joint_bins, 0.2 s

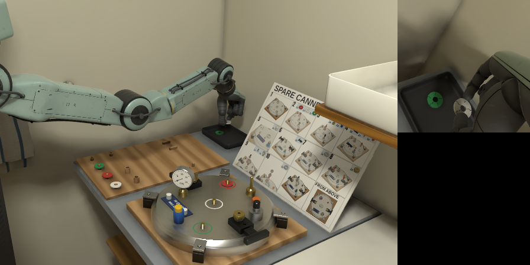R joints 42 62 43 13 -71 -22, 738 -501 62, 0 0 -100, 94 -34 0, 13, tips 22 33 129, 24 78 131, 8 54 76, -14 52 67. Torso joints 474. Base. Camera -764 -607 696, 90 13 -41, 15 -99 3

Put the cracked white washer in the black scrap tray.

128 128 129 128 127 128 0 128 128 128 128 128 128 128 128 128 128 128 128 113 128 128 128
